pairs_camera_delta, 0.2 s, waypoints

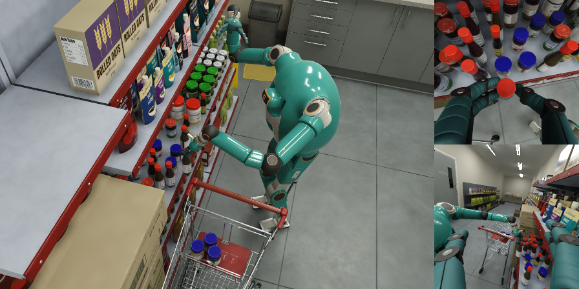R 73 -526 1954, -6 78 -62, -97 -19 -14, 126, tips 0 -75 146, 12 74 147, -12 74 147. L -149 33 1938, -50 36 79, 48 -64 60, 20, tips 0 19 144, 12 -18 146, -12 -18 146. Base. Camera 2412, 3 -68 -74

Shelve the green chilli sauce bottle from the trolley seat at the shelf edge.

R: position x=+1 y=-1 z=+0 | L: position x=-19 y=+4 z=+25 rotation rx=+0.0 ry=-0.3 rz=+0.0 grip=-15 thumb thumb_x=+0 thumb_y=-13 thumb_z=-5 index index_x=+0 index_y=+10 index_z=-3 middle middle_x=+0 middle_y=+10 middle_z=-3 | base forward=+0 left=+0 turn_left=+0.0
